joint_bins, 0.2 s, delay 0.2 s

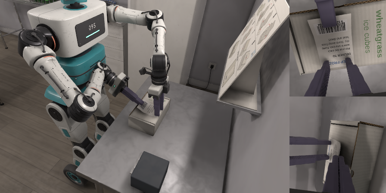R joints 60 16 -108 127 -7 -112 15, 420 -35 96, 88 -1 -47, -47 0 -88, 0. L joints 94 1 -107 70 94 -74 68, 519 -35 89, 11 0 -99, 1 100 0, 36. Torso joints 393. Base. Camera 713 -696 741, -29 71 -64, 91 42 5

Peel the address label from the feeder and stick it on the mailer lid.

128 128 128 128 128 128 128 45 128 128 128 128 128 128 128 72 128 128 128 128
